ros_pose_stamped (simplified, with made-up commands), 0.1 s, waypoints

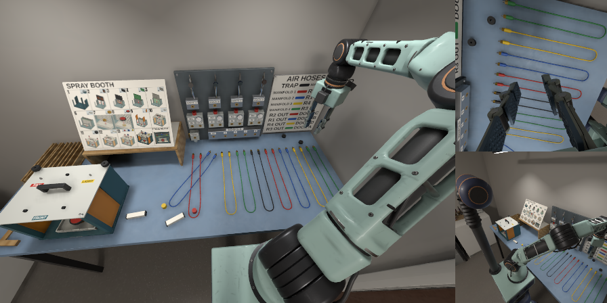R 508 -272 278, 0 0 -100, -89 -46 0, 41. Base. Head -5 49. Camera -2 128 728, 66 -5 -75, -8 -100 0
pose: {position: {x: 0.5081, y: -0.2719, z: 0.2776}, orientation: {x: -0.855, y: 0.518, z: 0.000, w: 0.002}}
gripper: {position: 0.0405}
base: {forward: 0.0000, left: 0.0000, turn_left: 0.000}
head: {pan: -0.079, tilt: 0.848}

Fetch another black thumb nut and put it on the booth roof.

pose: {position: {x: 0.5087, y: -0.2716, z: 0.2773}, orientation: {x: -0.855, y: 0.518, z: 0.000, w: 0.002}}
gripper: {position: 0.0395}
base: {forward: 0.0004, left: -0.0053, turn_left: 0.000}
head: {pan: -0.076, tilt: 0.846}
